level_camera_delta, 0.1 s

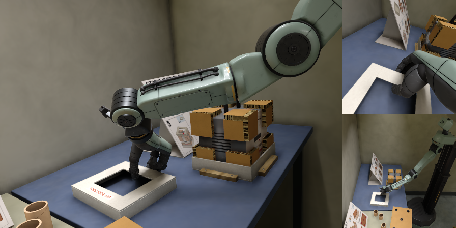R -112 321 717, -34 92 18, 68 10 73, 39, tips 19 27 148, 30 85 150, 8 86 150, -13 48 77. Base. Camera 354, -2 22 98, 99 10 0

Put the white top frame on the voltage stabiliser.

R500483501500500500485t501506499i500496499m500496499r500500498
